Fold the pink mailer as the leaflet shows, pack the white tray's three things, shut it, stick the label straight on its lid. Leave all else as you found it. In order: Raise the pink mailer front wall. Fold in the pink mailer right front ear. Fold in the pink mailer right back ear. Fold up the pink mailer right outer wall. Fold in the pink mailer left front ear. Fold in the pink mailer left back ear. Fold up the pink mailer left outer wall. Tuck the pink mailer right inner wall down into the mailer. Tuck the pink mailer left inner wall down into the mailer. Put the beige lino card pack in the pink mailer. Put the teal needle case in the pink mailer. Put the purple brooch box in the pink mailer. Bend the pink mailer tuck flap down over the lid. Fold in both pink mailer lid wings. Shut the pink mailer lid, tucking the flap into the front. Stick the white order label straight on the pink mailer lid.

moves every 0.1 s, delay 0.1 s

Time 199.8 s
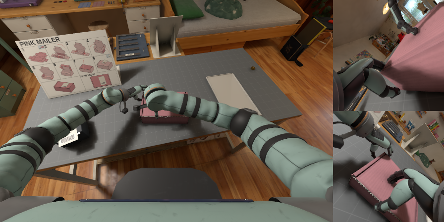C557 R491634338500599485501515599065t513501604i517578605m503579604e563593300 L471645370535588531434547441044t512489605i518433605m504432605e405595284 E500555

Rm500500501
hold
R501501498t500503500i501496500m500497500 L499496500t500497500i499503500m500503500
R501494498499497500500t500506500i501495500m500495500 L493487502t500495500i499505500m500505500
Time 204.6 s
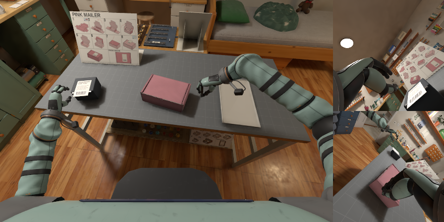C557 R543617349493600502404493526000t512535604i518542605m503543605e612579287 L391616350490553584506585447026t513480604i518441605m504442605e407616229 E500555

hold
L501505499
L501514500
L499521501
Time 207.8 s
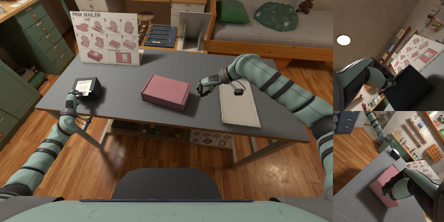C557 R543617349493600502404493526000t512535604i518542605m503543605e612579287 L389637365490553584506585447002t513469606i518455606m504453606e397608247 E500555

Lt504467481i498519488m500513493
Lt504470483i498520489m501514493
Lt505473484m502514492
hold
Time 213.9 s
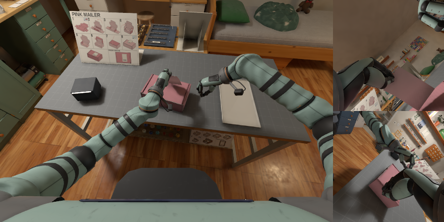C557 R543617349493600502404493526000t512535604i518542605m503543605e612579286 L505611372528553580479585452000t513460602i518454605m503455606e432613277 E500555

L502501506505499510500
L501501503502499506500
hold
hold
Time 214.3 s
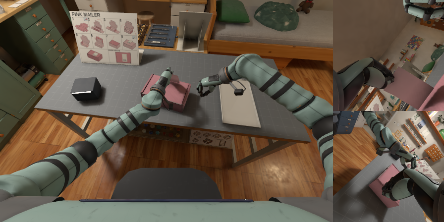C557 R543617349493600501404493526000t512535604i518542605m503543605e612579286 L506611375519551584468584456000t513460602i518454605m503455606e434611280 E500555

hold
hold
L497504494502499499500
L496511488504498498500
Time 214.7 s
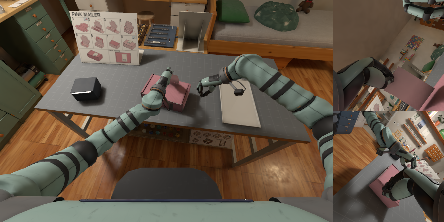C557 R543617349493600502404493526000t512535604i518542605m503543605e612579286 L506611375519551584468584456000t513460602i518454605m503455606e434611280 E500555

L496513487505498498500
L496512487505499499500e498506490
L495512488504500499500
L495512490504500498500
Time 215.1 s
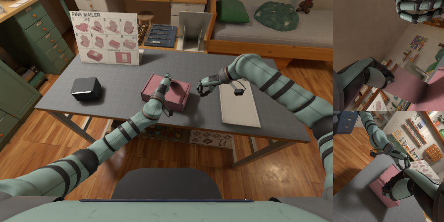C557 R543617349493600502404493526000t512535604i518542605m503543605e612579286 L504617369518545588471588461000t513460602i518454605m503455606e433615273 E500555

L496513490504500498500
L496514490504500498500
L497513492504500499500
L497511494503500499500t500481490i498524485m501513492
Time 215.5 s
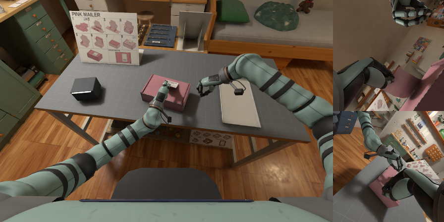C557 R543617349493600502404493526000t512535604i518542605m503543605e612579286 L503624365519539590474591467000t513460602i518455605m503455606e433616270 E500555

L498506496502500499500
hold
hold
hold
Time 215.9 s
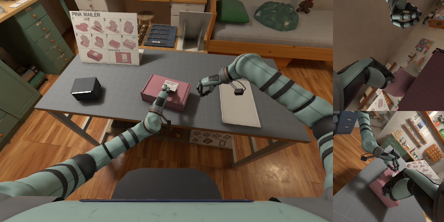C557 R543617349493600502404493526000t512535604i518542605m503543605e612579286 L503626364520536591475592469000t513461602i518455605m503455606e433616270 E500555

R490500509500502500500 L500499498500501500500
R480502520500504500500 L500500497500502500500
R472504530500507500500 L499500498
R466505537501510499500 L499501499501501499500
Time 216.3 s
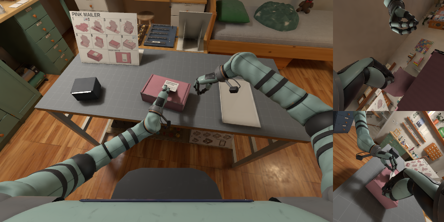C557 R537618355493600501405493530000t512535604i518542605m503543605e603580293 L503627364521536591474592469000t513461602i518455605m503455606e432616270 E500555

R462505540501512499500 L499503499
R461506541501513500500 L499504498502500500500
R463506539502513500500 L499504498502500500500
R467506535502512500500 L500504498501500499500
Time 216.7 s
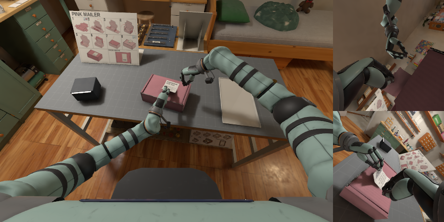C557 R523621371493600501410493544000t512535604i518542605m503543605e589580302 L503628363522534591474592471000t513461602i518455605m503455606e432616270 E500555

R475509527502509499500 L500503498501500499500
R483513518502506499500 L500502499501500500500
R490516509501504500500 L500501499
R496515503501503500500
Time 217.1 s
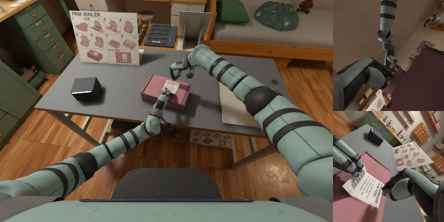C557 R512626384494600503417494555000t512535604i518542605m503543605e571578308 L503630363522533592475593473000t513461602i518455605m503455606e434616271 E500555

R499509500
L500499499
hold
hold
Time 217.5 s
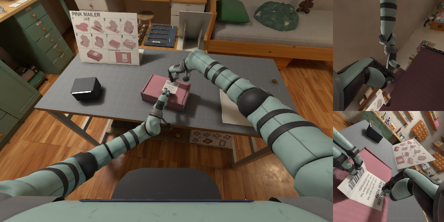C557 R511631385494600504418493557000t512535604i518542605m503543605e567579308 L503631363522533592475593473000t513461602i518455605m503455606e433616271 E500555

hold
hold
hold
L501498498
hold
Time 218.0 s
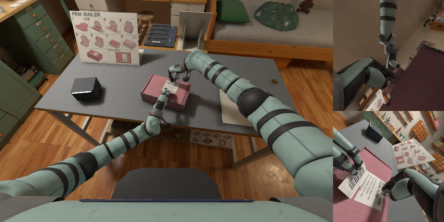C557 R511631385494600504418493557000t512535604i518542605m503543605e567579308 L503631363522533592475593473000t513461602i518455605m503455606e434616271 E500555

L500498499
R499498499
hold
R500499498
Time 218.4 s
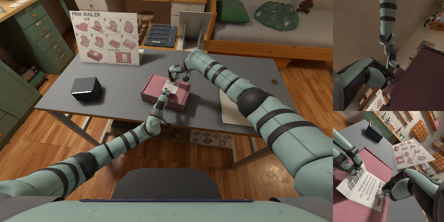C557 R511631385494600504418493557000t512535604i518542605m503543605e567579308 L503631363522533592475593473000t513461602i518455605m503455606e434616271 E500555

R500503498
R500505498
R500505498
R500506499
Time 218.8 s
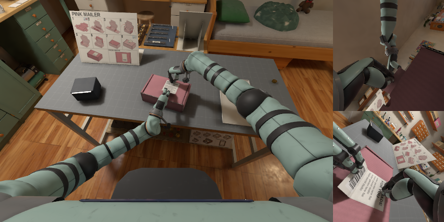C557 R511633385494600504418493557000t512535604i518542605m503543605e566580307 L503631363522533592475593473000t513461602i518455605m503455606e434616271 E500555

R500506499500501500500
R501505498t501505499i500496499
Rt502511496i499492497m500498499
Rt502515494i499489495m500496498
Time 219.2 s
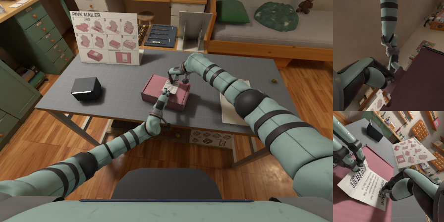C557 R511634386494600504419493558000t512536604i518542605m503542605e565580308 L503631364522533592475593473000t513461602i517455605m503455606e434616272 E500555

Rt503515494i498489495
Ri497491496
Ri497493497 Lt500490496i499513494m501507497
Ri499492496 Lt500499500i500500501m500499500
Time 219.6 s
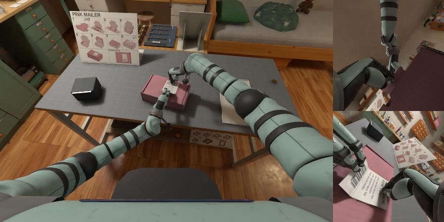C557 R511634385494600504419493558000t510539603i517539604m503541604e565580308 L503631364522533592475593473000t512461603i517455605m503456606e434616272 E500555

Lt500501500i500499500
Lt500501500i501499500m500498500
Lt500502499i500498499m500498499
Lt500502499i500498499m500497499
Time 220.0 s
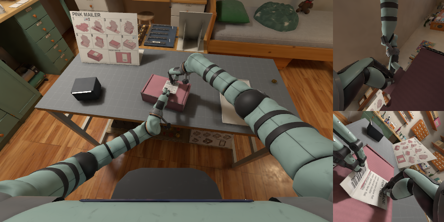C557 R511634385494600504419493558000t511539602i518539604m503541604e565580308 L503631364522533592475593473000t512464603i518452606m503453606e434616272 E500555

Lt501510500i500492499m500491499
Lt501515501i500492500m500491500
Lt501517502
Lt501516502
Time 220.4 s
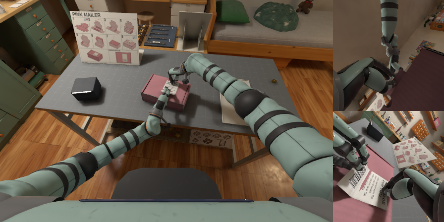C557 R511634386494600504419493558000t510539602i518539604m503542604e565580308 L503630364522533592475593473017t513474603i517445605m503444605e434616272 E500555

Lt501513502
Lt501511501
hold
Lt500508501
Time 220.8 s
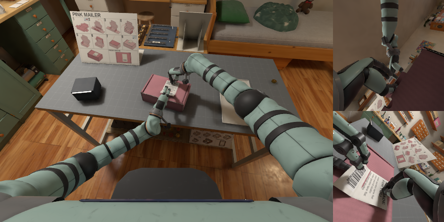C557 R511634386494600504419493558000t510539602i518539604m503542604e565580308 L503630364522533592475593473024t513480604i517444605m503443606e434616272 E500555

L499501499
L497501494
L495501489t500506501
L494500486
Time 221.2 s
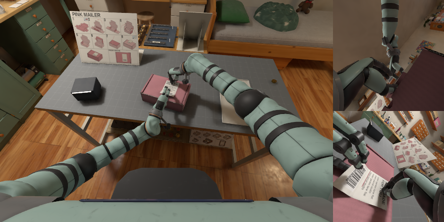C557 R510634385494600504419493558000t511539602i518539604m503541604e565580308 L503630362522533592475593473025t513481605i517444605m503443606e433616271 E500555

L493500484
L494499486501500499500t500504501
R500501499 L493495490500501500500t500502501
R501498499 L491487494498502501500
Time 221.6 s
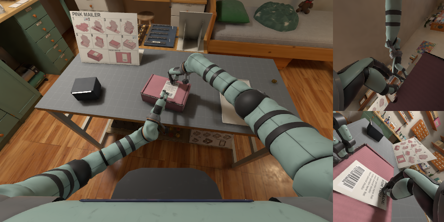C557 R511634385494600504419493558000t511540602i518539604m503541604e565580308 L500630357522532592475593473026t514482605i517444605m503443606e429618266 E500555

R500495495 L487480497496504501500t499500500
R497493489 L483477499494505501500t499495499
R495495484 L480477501493507501500t500494499
R495500482 L476480503492508501500t500495499
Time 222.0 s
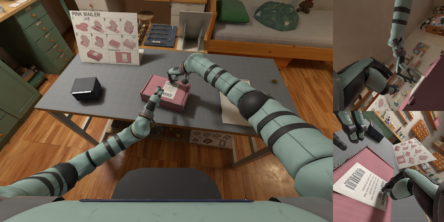C557 R510633382495600504419493558000t510540602i518539604m503542605e568581307 L494622355527540587472590468025t513482605i517444605m503443606e420616263 E500555

R496503487 L473483505491509502500
R498505494 L470486507490511502500e460472512
R499504498 L468489508489511502500e460465515
Rt503504499i499497499m501499499 L467491509489511502500e464464513
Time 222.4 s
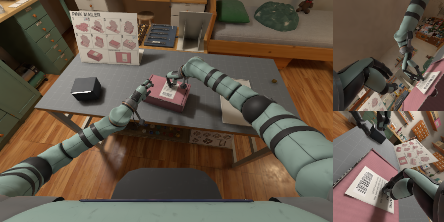C557 R508635378494600504419493558000t510540602i518539604m503542604e572584305 L480616358540555573462583458022t513478604i517444605m503443606e400603267 E500555

R501502499t502498501i500501501m500502501 L466491509489511502500e470467509
Rt503504499i499496499m501499500 L465492510489510502500
R501501499t504510496i499491496m500496499 L465491511490509502500
R501497499t504512495i499490495 L464492510491508502500
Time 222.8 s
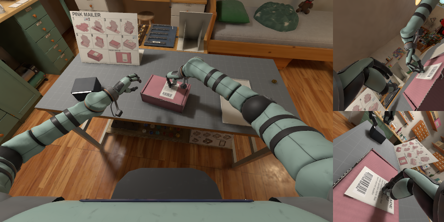C557 R508635379494600504419493558000t510539603i517540605m503543604e572584305 L467613362548566558454575453022t513478604i517444605m503443606e391594270 E500555

R500495495i499491496 L473494507494506501500
R498493489m501496498 L489496502
R496495485
R496500483t503508497i498494497
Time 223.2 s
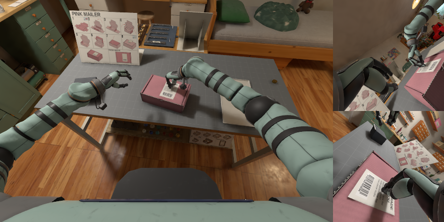C557 R507633374495600504419493558000t511541602i518538604m503543605e575584304 L457612364551570550450571451022t513478604i517444605m503443606e388590268 E500555

R497503487 L501499499
R499504494t504511495i499493496
R500504498m500495497 L501499499499500500500
R500502499t503503499i499498499m500497499
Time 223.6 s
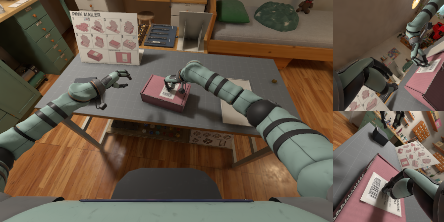C557 R506635372494600504419493558000t511541602i519538603m503543604e576586303 L457612364551571550450571450022t513478604i517444605m503443606e388590269 E500555

R501502499t501497500i499502501m500500501
Ri500501501m500501501
R501500499
R501496499t501499500i501500500
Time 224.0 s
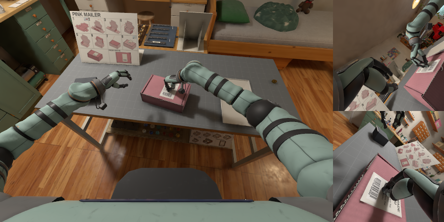C557 R506635372494600504419493558000t511539602i518540605m503542604e576586303 L457612364551571549450571450022t513478604i517444605m503443606e388590269 E500555

R500494496
R497493490i500501500
R496496485
R496500483t501499500i501503501
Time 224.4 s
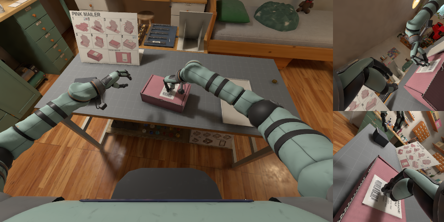C557 R505633369495600504419493558000t510538602i519538604m503543605e577586302 L457612364551571549450571450022t513478604i517444605m503443606e388590268 E500555

R497503487
R499505494t500499500
R500504499
hold
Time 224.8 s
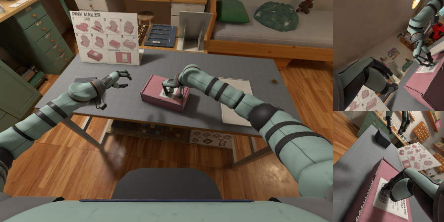C557 R503635365494600504419493558000t510538602i519539604m503543604e579588301 L457612364551571549450571450022t513478604i517444605m503443606e388590269 E500555

R501501499
hold
Ri501503501
Rt500499500m499501501
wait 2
Rm500502501
R502501499
L502498500
hold
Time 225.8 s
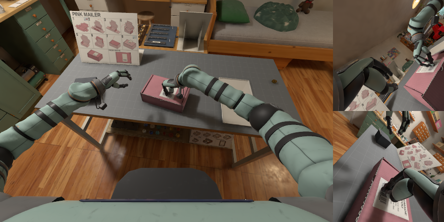C557 R503635365494600504419493558000t510537602i519539605m503543604e579588301 L457612364551571549450571450022t513478604i517444605m503443606e388590269 E500555

hold
hold
R501491499500501500500t500496501i501504502m499503502 L501499499
R502480498501502500500t500487502i502512503m498512503
R505469496501503501500t500477501i502522502m500515501
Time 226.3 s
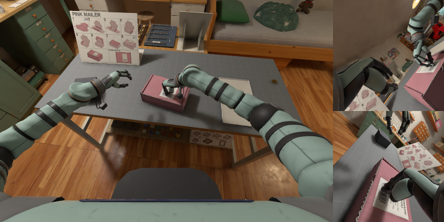C557 R504634365495600504419493559000t510537602i520541605m502544605e579588301 L458612364551571549450571450022t513478604i517444605m503443606e388590269 E500555

R509465493501504501500t501478501i501522501m500516500
R516471488501505501500i500517499m501514499e523489498
R524479483501506501500t501494500i498508498
R534487475501507502500i497502499m501504500
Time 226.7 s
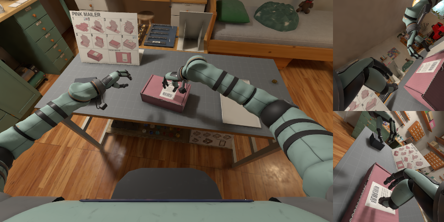C557 R507621362494600507423491563037t511514603i521564607m502562606e587583301 L458612364551571549450571450022t513478604i517444605m503443606e388590269 E500555

R543493469501509503500t501500501m501501500
R549497465502510502500
R551498462502511502500
R550498463501510502500t501501500i499499499m500499499
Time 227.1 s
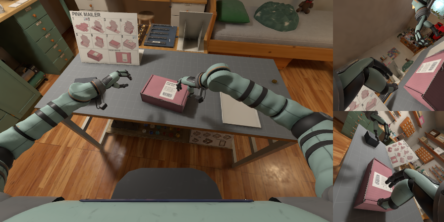C557 R528617348491599512435485574042t512512604i518566606m503566606e612584283 L458612364551571549450571450022t513478604i517444605m503443606e387590269 E500555

R546498466501508502500t501501500
R536498473500505501500
R525499481500503500500
R514500490
